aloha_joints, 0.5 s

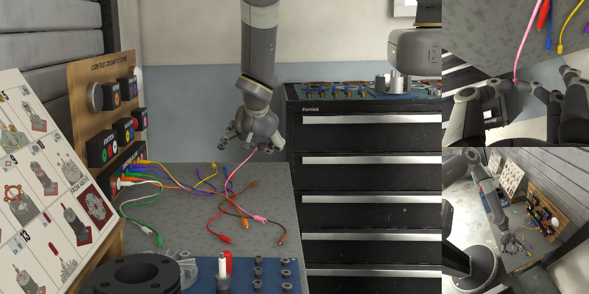R joints -42 75 -45 121 45 2 -10, 487 -206 70, 11 -67 -73, 96 -12 26, 2, tips 0 -14 158, 30 95 176, 0 11 162, -30 95 176. Torso joints 904. Base. Camera 275 1131 411, 22 -94 -24, -97 -22 -3
[-0.730, 1.314, -0.781, 2.116, 0.779, 0.038, -0.180, 0.02, 0.000, -0.014, 0.158, 0.030, 0.095, 0.176, 0.000, 0.011, 0.162, -0.030, 0.095, 0.176, 0.904, 0.000, 0.000, 0.000]

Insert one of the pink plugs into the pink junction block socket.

[-0.537, 1.125, -0.582, 2.241, 0.505, -0.641, -0.124, 0.00, 0.000, 0.008, 0.141, 0.030, 0.095, 0.176, 0.000, -0.025, 0.130, -0.030, 0.096, 0.176, 0.904, 0.000, 0.000, 0.000]
